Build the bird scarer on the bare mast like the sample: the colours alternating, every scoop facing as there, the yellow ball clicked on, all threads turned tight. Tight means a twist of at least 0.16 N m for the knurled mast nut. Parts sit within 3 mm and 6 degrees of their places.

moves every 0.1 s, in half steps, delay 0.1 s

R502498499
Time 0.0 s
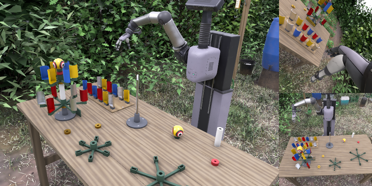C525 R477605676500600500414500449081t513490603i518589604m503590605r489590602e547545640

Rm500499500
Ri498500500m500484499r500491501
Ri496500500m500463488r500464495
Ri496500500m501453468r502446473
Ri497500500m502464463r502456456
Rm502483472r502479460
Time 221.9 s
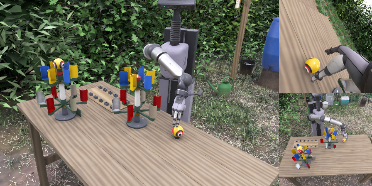C525 R558650494500600500457501410081t512490603i520587605m505588605r492534555e529585578

R501538502499500503500t500506501m500496500e497528493
R499546503e492534493
R499548503i501503498m500497500e495534494
R501548502t500503500m500495500
R501540502t500503500i501508498m500495500
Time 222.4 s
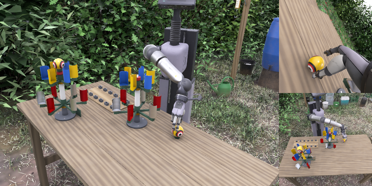C525 R557658495499600500457500410070t512497605i519580607m505581605r492534555e528591577

R500530500m500495500
R501516502t500503499m500495500e496516497
Rm500495500
Rt500503500m500495500
Rt500505500m500495500
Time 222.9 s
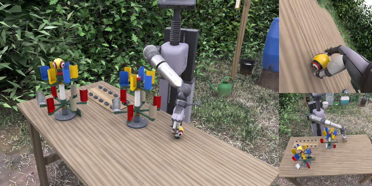C525 R558664495499600500458500409066t513502604i520587605m505574605r492534555e528595576

Rt500506500m500495500
Rm500495500
Rt500506500i499497501m500497499
Rt501521498i499489503m500490498r500500498
Rt502535492i499481503m500483495
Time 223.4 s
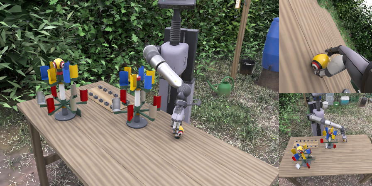C525 R558664495499600500457500410060t513506604i520587605m505569606r492534555e528595576

R500496500t503538490i499481503m499479494r500500497
R500482500t502536489i499485500m499475492
R500460500500498500500t502536489i499486499m499472492r500500498
R497422504500492500500t501536488m500472491r500500498
R494390510500484500500r500500498
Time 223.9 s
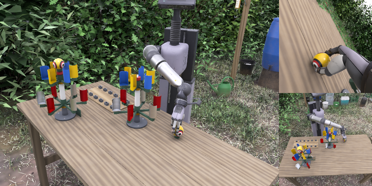C525 R557662494499600500458500409048t514512605i519574608m504571605r492534552e528594576

R488364517500472500500e445416524
R483354524500464500500r500500498e432416533
R473350531500458500500e420422541
R467352538500456500500e418428546
R460356546502456499500t500537488r500501498e416438552
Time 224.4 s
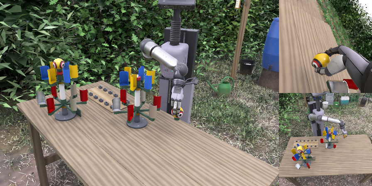C525 R554635498499600500477500403048t514511605i519573607m504570605r492534549e517577582

R456360552502454499500e418450555
R449362556502454499500e419460557
R445366560500454500500e421470558
R435372563500456500500t500537488r500501499e425480556
R427380564500456500500e430490554
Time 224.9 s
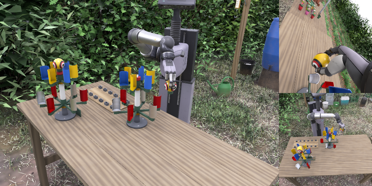C525 R544604508500600500510500401048t514511605i519573607m504570605r492535547e499566594

R411394565500456500500e432498553
R397412563501456502500e435508549
R380446556501464502500
R371478549502474499500
R382512537502484499500
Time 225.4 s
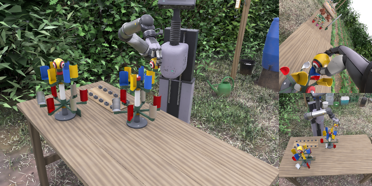C525 R524583522500600499541499409048t513511605i519573607m504570605r492536547e484566605

R405530528
R443536516
R473530509
R493520503e488514503
Re494510501
